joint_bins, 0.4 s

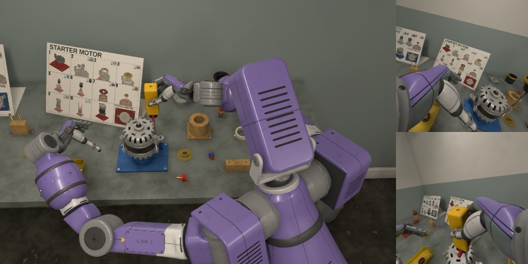R joints 114 20 -61 111 34 -86 107, 578 75 342, 39 61 -68, 92 -33 23, 33, tips 27 29 126, 20 80 127, 3 75 127, -13 70 123. L joints 98 48 -33 62 98 -78 12, 638 280 240, -10 -70 -71, -99 14 0, 96, tips 15 13 123, 21 -105 124, 4 -107 125, -13 -107 122. Torso joints 381. Base. Camera -218 508 1151, 54 -42 -73, -60 -80 2

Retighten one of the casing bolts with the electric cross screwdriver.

126 129 126 129 126 129 129 47 128 128 128 128 128 128 128 128 128 128 128 128 128 128 128 128 128 128 128 255 128 128 128 128 128 128 128 128 128 128 128 128 128 128 128 128
